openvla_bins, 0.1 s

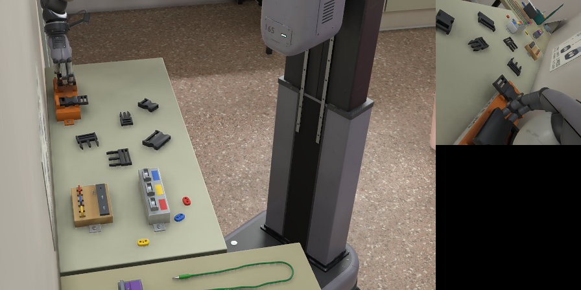R -404 -182 1911, -3 81 59, 23 58 -78, 45, tips 13 8 105, 20 65 106, 5 66 105, -8 36 47. Base. Camera 1058, 3 -80 -59

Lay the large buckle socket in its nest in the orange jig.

128 130 129 128 129 129 94 128 128 128 128 128 128 128 128 128 128 128 128 128 128 128
